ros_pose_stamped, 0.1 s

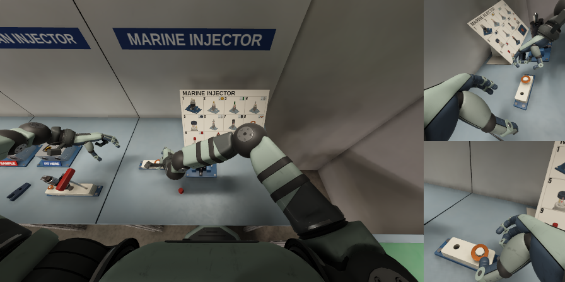R 450 248 72, 6 66 -75, 99 -10 -1, 33, tips 13 8 92, 13 70 93, 5 37 62, -8 34 55. L 434 427 168, -23 -31 -92, -80 60 0, 66, tips 12 0 105, 20 -79 106, 5 -79 105, -8 -34 55. Base. Head 0 54. Camera 127 5 678, 58 0 -82, 0 -100 0
right_pose: {position: {x: 0.4501, y: 0.2485, z: 0.0725}, orientation: {x: -0.694, y: -0.625, z: -0.262, w: 0.242}}
right_gripper: {position: 0.0328}
right_thumb: {thumb_x: 0.0127, thumb_y: 0.0083, thumb_z: 0.0918}
right_index: {index_x: 0.0127, index_y: 0.0704, index_z: 0.0928}
right_middle: {middle_x: 0.0053, middle_y: 0.0369, middle_z: 0.0620}
right_ring: {ring_x: -0.0081, ring_y: 0.0340, ring_z: 0.0553}
left_pose: {position: {x: 0.4338, y: 0.4266, z: 0.1684}, orientation: {x: 0.440, y: -0.876, z: 0.090, w: 0.174}}
left_gripper: {position: 0.0660}
left_thumb: {thumb_x: 0.0125, thumb_y: -0.0001, thumb_z: 0.1049}
left_index: {index_x: 0.0199, index_y: -0.0788, index_z: 0.1055}
left_middle: {middle_x: 0.0054, middle_y: -0.0786, middle_z: 0.1052}
left_ring: {ring_x: -0.0081, ring_y: -0.0342, ring_z: 0.0549}
base: {forward: 0.0000, left: 0.0000, turn_left: 0.000}
head: {pan: 0.002, tilt: 0.950}

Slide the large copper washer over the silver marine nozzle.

right_pose: {position: {x: 0.4503, y: 0.2517, z: 0.0565}, orientation: {x: -0.695, y: -0.623, z: -0.264, w: 0.242}}
right_gripper: {position: 0.0325}
right_thumb: {thumb_x: 0.0126, thumb_y: 0.0074, thumb_z: 0.0922}
right_middle: {middle_x: 0.0054, middle_y: 0.0370, middle_z: 0.0620}
right_ring: {ring_x: -0.0080, ring_y: 0.0339, ring_z: 0.0553}
left_pose: {position: {x: 0.4280, y: 0.4668, z: 0.1672}, orientation: {x: 0.447, y: -0.868, z: 0.095, w: 0.195}}
left_middle: {middle_x: 0.0057, middle_y: -0.0791, middle_z: 0.1053}
left_ring: {ring_x: -0.0081, ring_y: -0.0342, ring_z: 0.0550}
base: {forward: -0.0001, left: 0.0002, turn_left: 0.000}
